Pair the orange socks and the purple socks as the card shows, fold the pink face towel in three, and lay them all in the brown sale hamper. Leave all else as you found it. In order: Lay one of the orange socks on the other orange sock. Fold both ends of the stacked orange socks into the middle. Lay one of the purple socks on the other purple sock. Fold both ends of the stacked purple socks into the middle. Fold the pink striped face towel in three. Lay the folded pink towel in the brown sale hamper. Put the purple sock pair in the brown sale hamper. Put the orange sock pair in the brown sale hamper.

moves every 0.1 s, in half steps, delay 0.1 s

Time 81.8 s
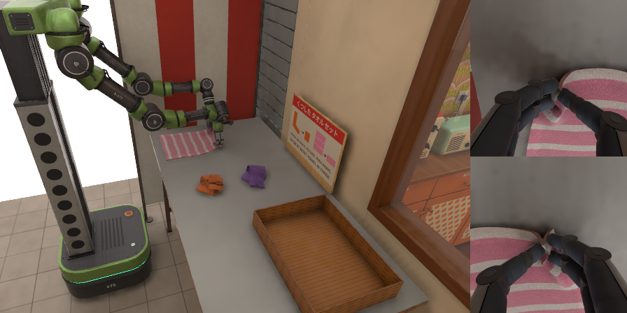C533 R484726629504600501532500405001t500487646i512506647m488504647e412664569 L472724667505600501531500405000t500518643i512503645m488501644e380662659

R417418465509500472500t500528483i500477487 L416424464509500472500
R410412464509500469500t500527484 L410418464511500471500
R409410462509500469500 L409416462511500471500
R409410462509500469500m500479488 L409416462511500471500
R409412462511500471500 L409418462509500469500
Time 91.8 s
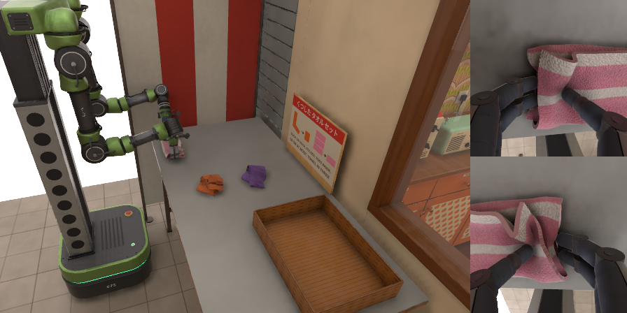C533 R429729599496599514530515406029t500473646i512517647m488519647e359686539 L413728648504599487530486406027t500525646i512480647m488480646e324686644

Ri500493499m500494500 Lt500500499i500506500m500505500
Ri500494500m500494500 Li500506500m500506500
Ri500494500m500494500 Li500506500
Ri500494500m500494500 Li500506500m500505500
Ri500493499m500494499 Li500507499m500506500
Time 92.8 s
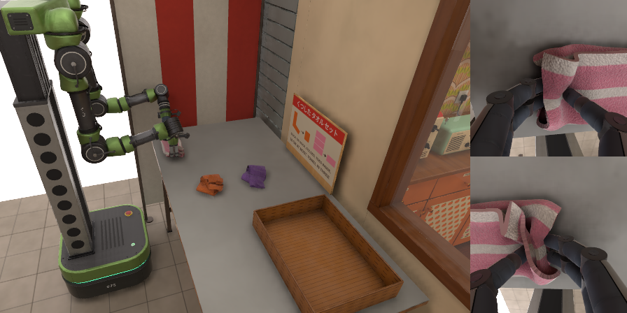C533 R429728598496599514530514406014t500472646i512502647m488504647e359686539 L413728648505599487530486406015t500526646i512495647m488493647e324686644

R529434487499500484500t500525490i500482490m500484490 L529434484513498488500t500497499i500503498m500503498
R552420479499498482500t500530486i500478487m500480487 L547420474515496486500t500485495i500511494m500511494
R572414471499498479500t500527488 L566414465516496485500t500474489i500518489m500517490
R590420461498498480500i500481489 L585418458515494486500t500470486i500521487m500520488
R602426456498498480500 L595426455513494488500i500519489m500518490
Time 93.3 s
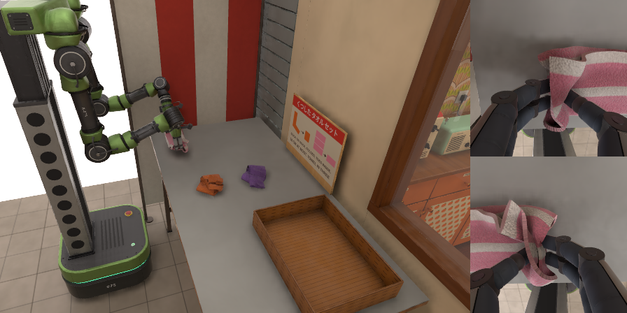C533 R439714595508599513533510406004t500478644i512499645m488500645e362686540 L422714644513599496531492405004t500522644i512500645m488501644e327686644

R610436454498496483500 L602436450512494489500t500473488
R615444452498496486500 L606444449512494489500
R617450452498496486500 L610450448510496490500
R619456451497496489500 L612454447507494490500
R620460450497496489500 L613460448506494492500
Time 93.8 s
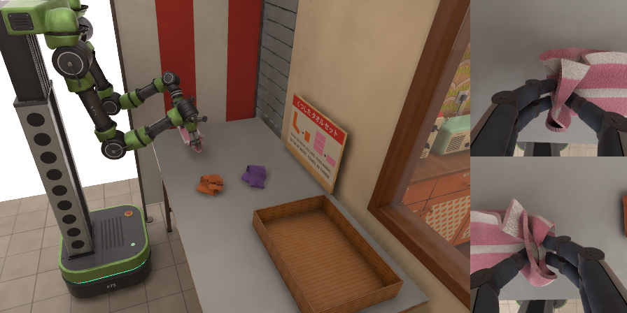C533 R462702586518598513536505407004t500478644i512499645m488500645e379684544 L443702634520598505535498406003t500521644i512501645m488501644e344683644

R622464448499496490500 L613464448506494492500
R623466450499496490500 L613468448504494493500
R623470450497496491500 L615472447504496493500t500474488
R620472450497496491500 L612474449504496493500
R615476452497496491500 L607478451503496494500
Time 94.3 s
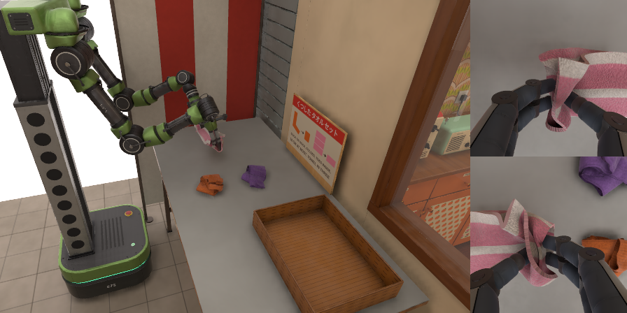C533 R487695576524596512539502408004t500478644i512499645m488500645e400677544 L467694624524597510538499408003t500521644i512501645m488501644e364675640

R603480458499496493500 L596482456503496494500
R587484464497496494500 L582486464502496496500
R560488473 L556490475
R533492485 L530496488
L510500499501498499500
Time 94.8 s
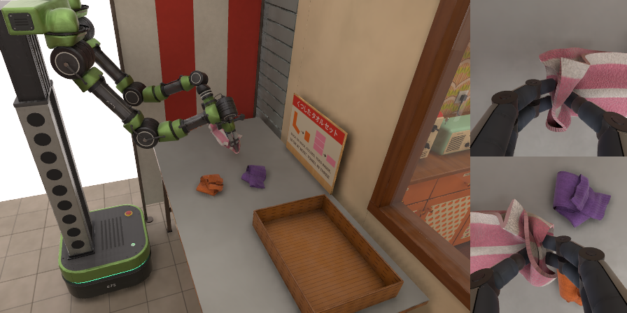C533 R506691569526596512541500409004t500478644i512499645m488500645e416667542 L484691615526596512540500409003t500521644i512501645m488501644e380664635

L500502503
hold
hold
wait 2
B501498500
B503493500
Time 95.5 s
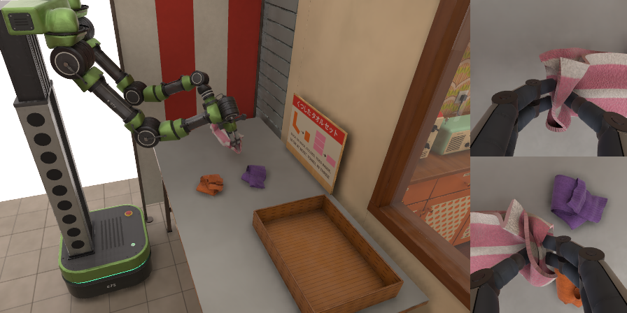C533 R507691568527596512541500409004t500478644i512499645m488500645e417666542 L485690615527595512541500409003t500521644i512501645m488501644e381663634

L497504503500500500500 B505486499
B507479499
B509473499
B511467499
B513462498
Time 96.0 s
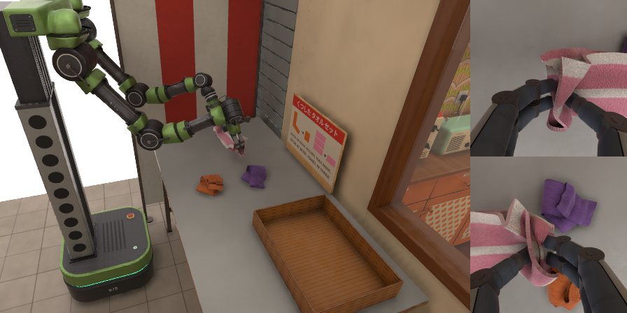C533 R512691561527596512541500409004t500478644i512499645m488500645e423666535 L490691608527595512541500409003t500521644i512501645m488501644e386663628

B515457498
B517452498
B518448498
B520444498
B521440497
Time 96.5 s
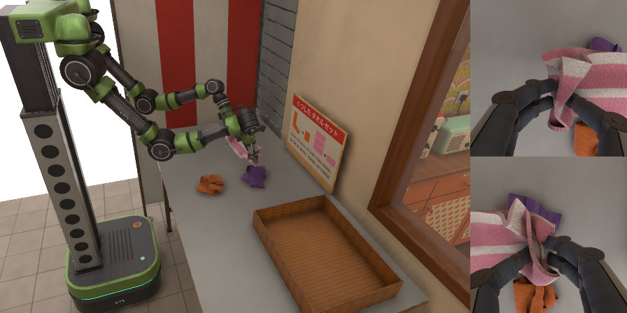C533 R528691541527596511540500408004t500478644i512499645m488500645e438666515 L507691588527595512540500408003t500521644i512501645m488501644e403663609

B522437497
B522435497
B523433497
B524432497
B524431497
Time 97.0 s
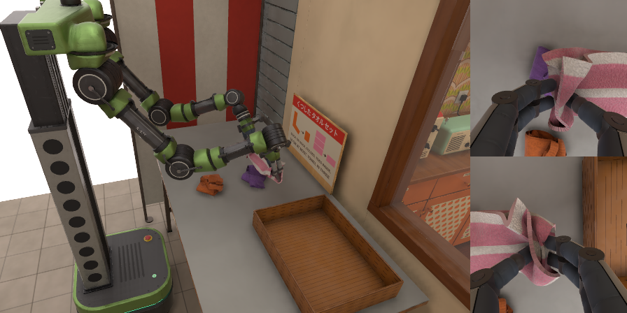C533 R550691512527596511539500408004t500478644i512499645m488500645e460666487 L529691559527596512539500408003t500521644i512501645m488501644e425663581

R497502500 B524431497
B523432497
B523434497
B522435497
B522437498
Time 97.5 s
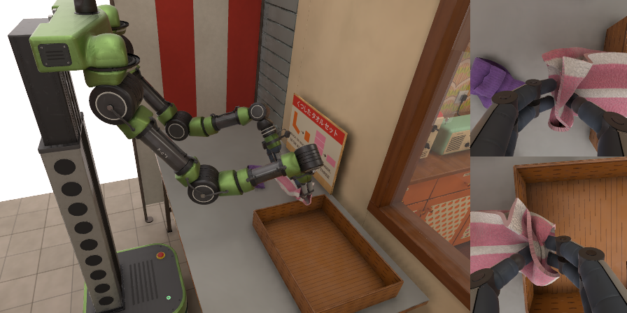C533 R574691480527596511538500408004t500478644i512499645m488500645e484666456 L554691528527596511538500408003t500521644i512501645m488501644e450663550

B521440498
B520444498
B518448497
B516453498
B515458498
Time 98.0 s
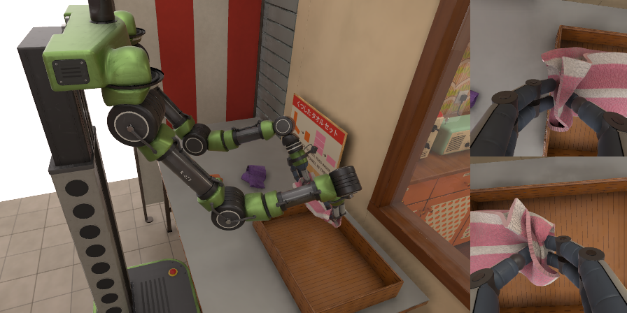C533 R594691453527596511537500407004t500478644i512499645m488500645e504666430 L574691500527596511537500407003t500521644i512501645m488501644e471663524

B513463498
B511468498
B509474499
B507481500
B504487500
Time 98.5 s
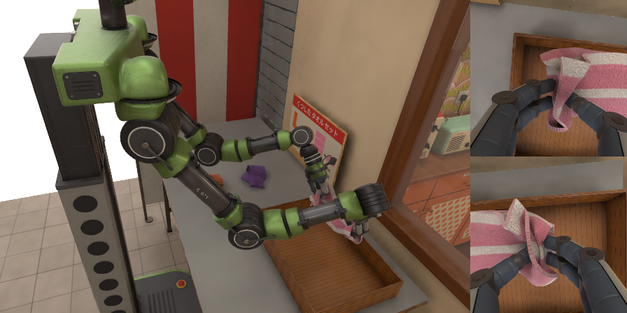C533 R606691436527596511537500407004t500478644i512499645m488500645e515666414 L587691484528596511537500407003t500521644i512501645m488501644e483663508

B502493500
hold
hold
hold
hold
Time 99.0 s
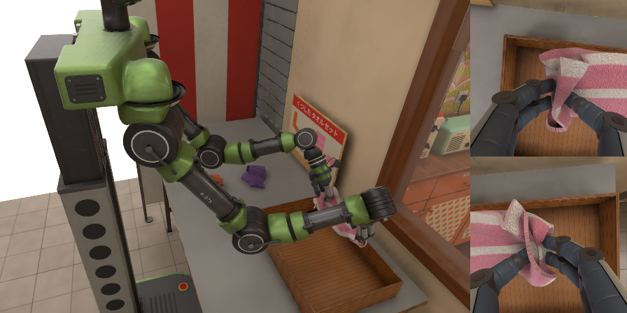C533 R608691433527596511537500407004t500478644i512499645m488500645e518666411 L589691481528595511537500407003t500521644i512501645m488501644e485663505

hold
R496526493497500506500 L497526494498500507500
R495552486494500514500 L497552489494500514500
R495586477491502522500 L498588483491502522500
R498608474491502528500 L499610479488502528500
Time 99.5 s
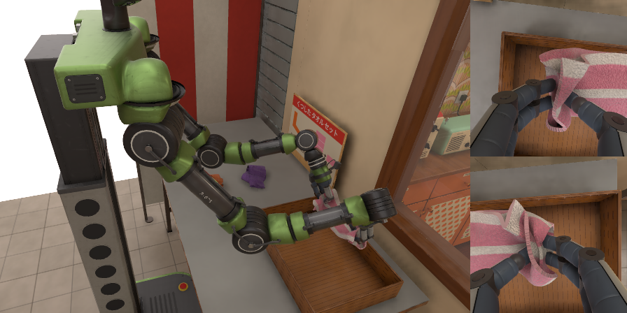C533 R608694432525596509537500407004t500478644i512499645m488500645e518666411 L589694480525596510537500407003t500521644i512501645m488501644e486663505

R499614476489502529500m500482489 L502618479489502529500
R502608479489502527500 L503612483489502527500
R503594486490500521500 L506596489491502522500
R506578492493500515500 L507582496492502518500
R509562497494500511500 L508566500495500513500
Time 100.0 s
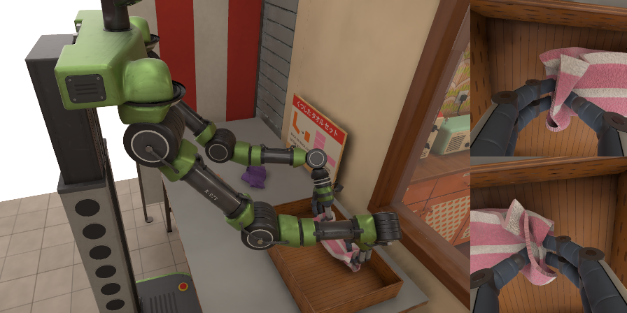C533 R608715428506600503535500407004t500478644i512499645m488500645e524660410 L589715476507600503535500406003t500521644i512501645m488501644e494655504

R508550500497500508500 L507552504497500508500
R506532500 L504534504497500506500
R501516501499500501500
hold
hold
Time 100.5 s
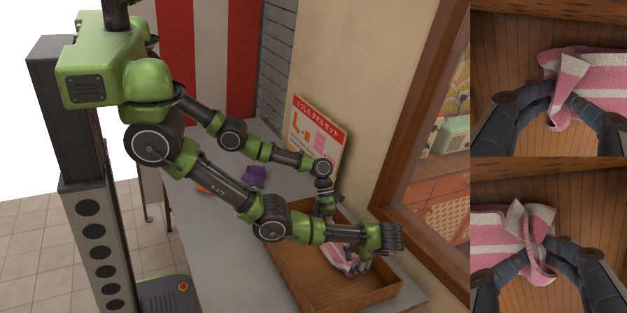C533 R609725427500600500536500407004t500478644i512499645m488500645e531654411 L591724476500600500535500406003t500521644i512501645m488501644e503642504

hold
hold
R500500494 L496502507
R502500490t500514496i500495497m500496498 L494502511t500481492i500509494m500507495
R503500486t500482506i500533508m500533508 L491502514t500501500i500483502m500482503
R505500485500500500500t500458505i500562505m500561506 L491500517t500519502i500466503m500461503
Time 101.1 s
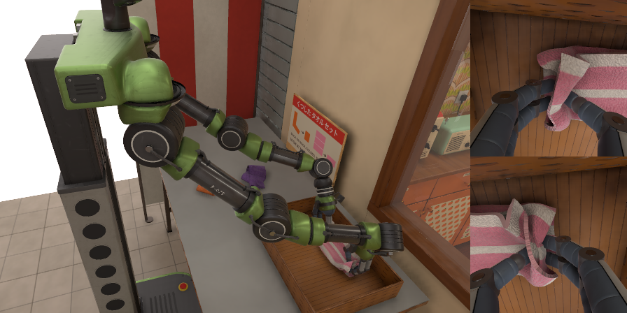C533 R610725427500600500536500407005t500478644i512499645m488500645e531654411 L591725476500600500535500406004t500521644i512501645m488501644e503642504

R505500482t500450500i500566500m500563502 L492500518t500523501i500460501m500463502
R503500486t500454493i500549494m500545496 L491500517t500523501i500467500m500471500
R503502486t500466488i500527493m500526493 L493500515t500511500m500483499
R502498487t500478490i500512497 L493498515i500492499m500492499
R502484490 L493486513
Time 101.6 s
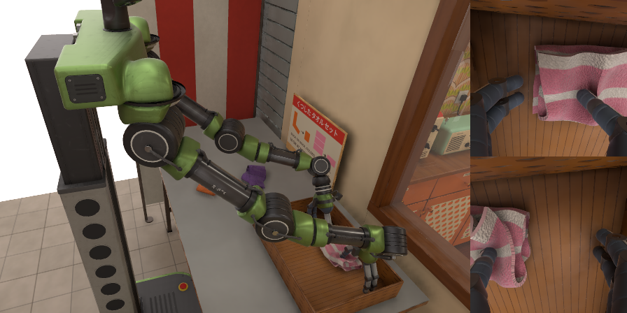C533 R611725424500600500536500407120t500427646i512565649m488563650e532652409 L590725479500600500535500406064t500543645i512462647m488463647e501647506

R499466496t500499500m500503499 L494466508t500499500
R496442504502500496500t500511506 L494442505
R493422510502500493500t500514507 L488422508501498499500
R484402521505502485500 L482398519
R476388533506502478500 L471386533504496499500
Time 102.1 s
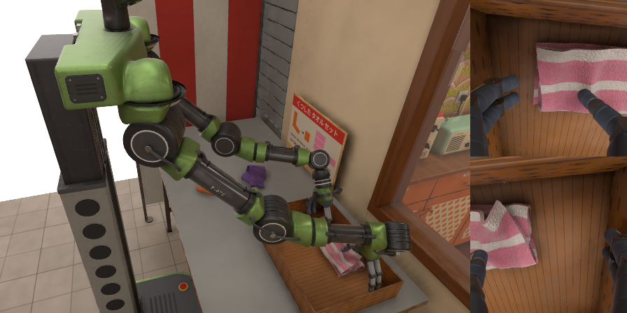C533 R611717423502600501535500406126t500420643i512573647m488573646e530654409 L589717481500600500535500406070t500544645i512457646m488457646e497651507

R462394553508504471500 L456388553506494497500
R451406571508506471500t500501501 L440402570507492496500
R441432589508506479500 L427426589509490495500
R438450603505508487500 L418444600509490495500
R436470610504508496500 L412462608510490493500
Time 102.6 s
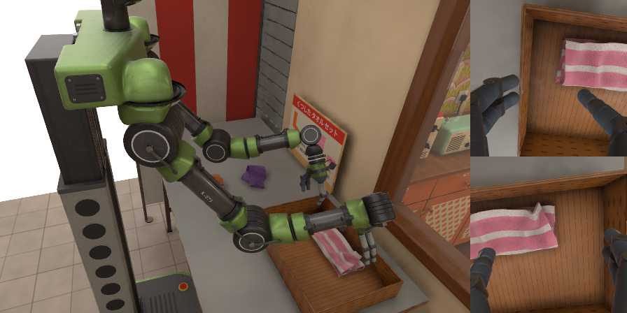C533 R605698434519598505532498405126t500425645i512573647m488573646e517667412 L580696492503600503539502408070t500544645i512457646m488457646e488661511

R436480613501508501500 L409472611510490493500
R435488614501508507500 L408480612512488492500
R435490614500508508500 L408484612512488492500
R435496614500508511500 L408488612512488492500
R435498614500508511500 L408490612510488490500
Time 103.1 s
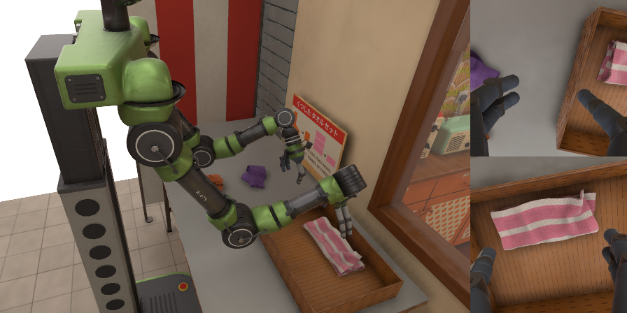C533 R592693456519598505527499404126t500425646i512573647m488573646e508672421 L563690514508599511546506412070t500544645i512457646m488457646e473673519

R435502614500508511500 L408494612509488492500
R435504614500508511500 L408496612509488492500
R433506613500508511500 L408498612510488493500
R435506614500508511500 L409500611512488492500
R433508613498508510500 L408500609512488492500
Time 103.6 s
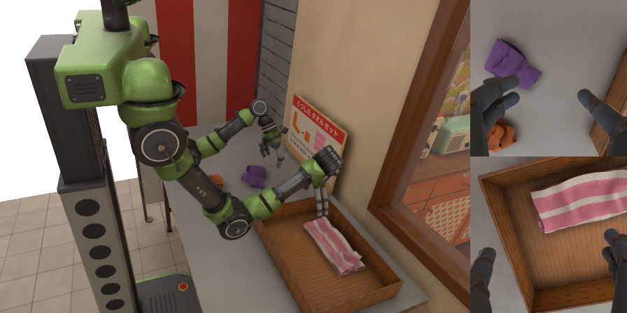C533 R579693479511599503521500402126t500426646i512573647m488573646e504673430 L545688537514597518554508416070t500544645i512457646m488457646e457680524

R435510614500508508500 L408502609509488492500
R435512614498508507500 L406504611509488492500
R435514614498508507500 L408506612509488492500
R435514614500508506500 L409506611510488493500
R433516613500508506500 L409508611510488493500
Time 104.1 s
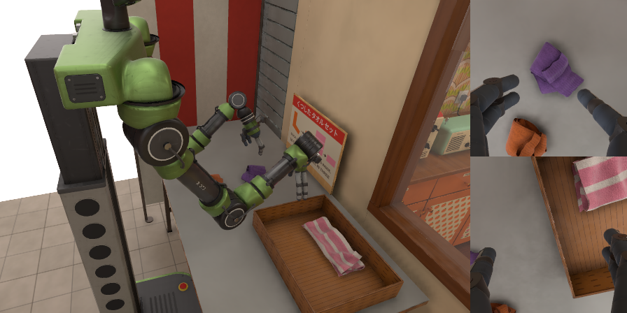C533 R566695502505600501516500401126t500426646i512573647m488573646e500672439 L526688559518595525561509421070t500544645i512457646m488457646e443683526

R433516613501510504500 L409508611510490493500
R433518613501510504500 L408510609509490492500
R433518613500510503500 L408510609509488492500
R435520614500508503500 L408512609507488493500
R435520614501508501500 L409512611507488493500
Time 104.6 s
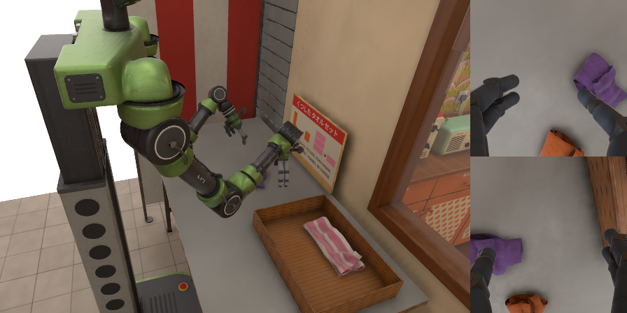C533 R553698525501600500509500400126t500426646i512573647m488573646e497670449 L508690582521592532567510427070t500544645i512457646m488457646e435685526

R435522611501508501500 L409514611507488493500
R436522610501508501500 L412514608509488492500
R436522607501508501500 L414514604510488493500
R442520596 L421512594509490495500
R451516582501506499500 L433510580507492496500
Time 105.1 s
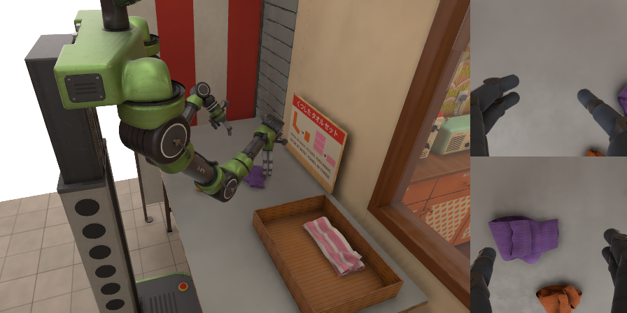C533 R540702548500600499503499400126t500426646i512573647m488573646e493664461 L490692605524589538574509433070t500544645i512457646m488457646e431685529

R467512553 L453508552
R481506526
hold
hold
hold
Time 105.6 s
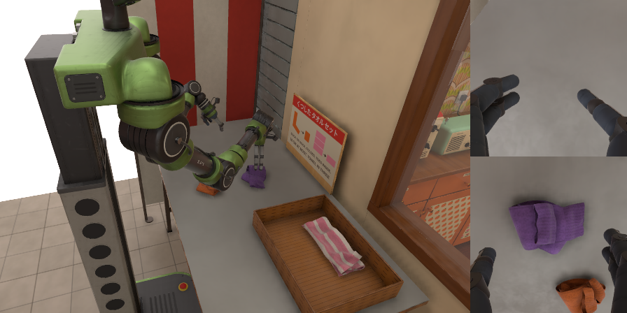C533 R533704560500600500501500400126t500426646i512573647m488573646e491660467 L481694616524588541576509436070t500544645i512457646m488457646e430684532

L499500499
hold
hold
L499500496
hold
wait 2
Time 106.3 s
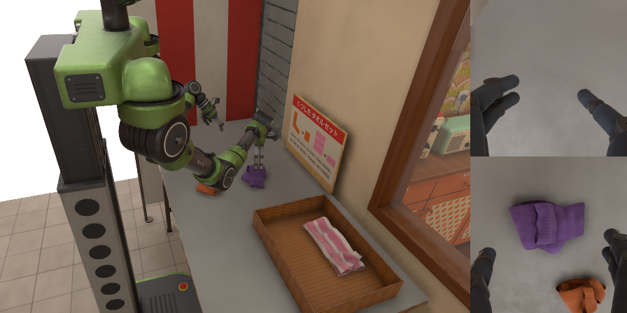C533 R533704559500600500501500400126t500426646i512573647m488573646e491660467 L481694615524588541576510436070t500544645i512457646m488457646e430684532

R499528499
R499556499
R497584497 L499500499
R497596497
R497592497
R497584497
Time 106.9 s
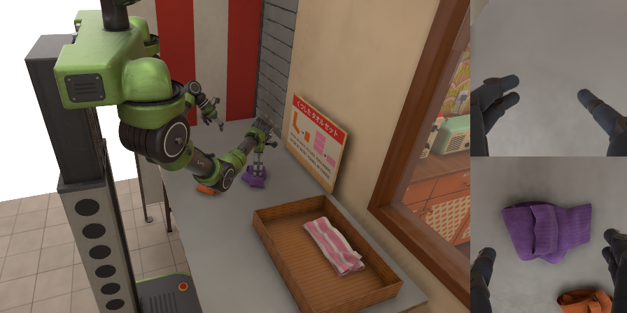C533 R533715559500600500501500400126t500426646i512573647m488573646e491661467 L481694615524588541576510436070t500544645i512457646m488457646e430684532

R499568499
R499554499
R499534499
hold
hold
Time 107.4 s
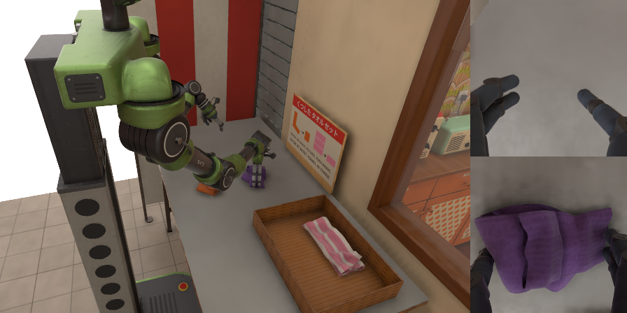C533 R533729559500600500501500400126t500426646i512573647m488573646e491660467 L481694616524588541576510436070t500544645i512457646m488457646e430684532

hold
hold
R500502497
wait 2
Rt500504499i500496500m500494501
Rt500516504i500483505m500481505
Rt500524505i500478505m500478505
Rt500526504i500478504m500478504
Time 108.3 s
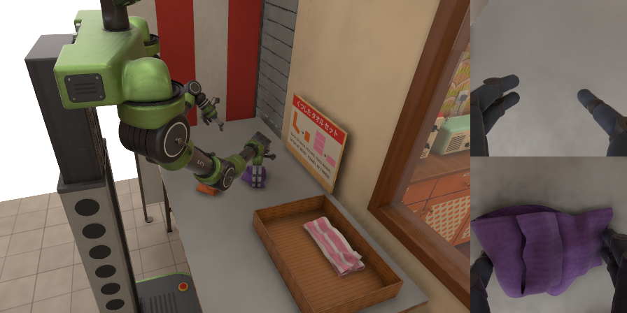C533 R533729559500600500501500400122t500430646i512569648m488568648e491660467 L481694615524588541576510436070t500544645i512457646m488457646e430684532

Rt500521501i500481503m500480502
Rt500518499i500484501m500485500
Rt500519498i500486500m500484500
Rt500516497i500488500m500481499
Rt500512496i500486499m500479498
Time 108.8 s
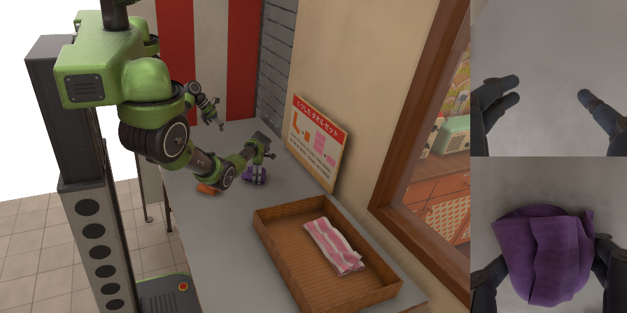C533 R533729559500600499501499400066t500462649i512547651m488543651e491660468 L481694615524588541576510436070t500544645i512457646m488457646e430684532

Rt500505496i500487498m500479497
Rt500501498i500486498m500484497
Rt500499499i500485497m500491497
Rt500499500i500485497
Ri500488496
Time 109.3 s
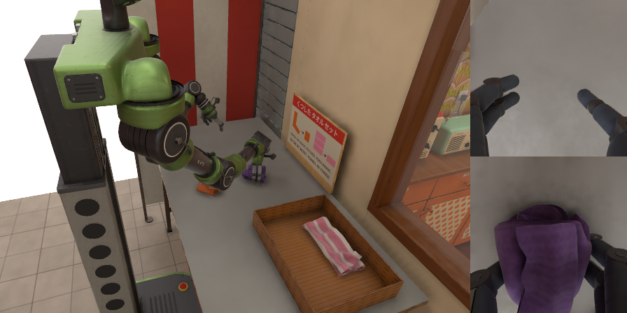C533 R533729559500600499501499400038t500472645i512532649m488521648e491660468 L481694615524588541576510436070t500544645i512457646m488457646e430684532

Ri500493496
R499498499i500500498
R499484499i500505500
R499466496i500507501
R502442490i500505501
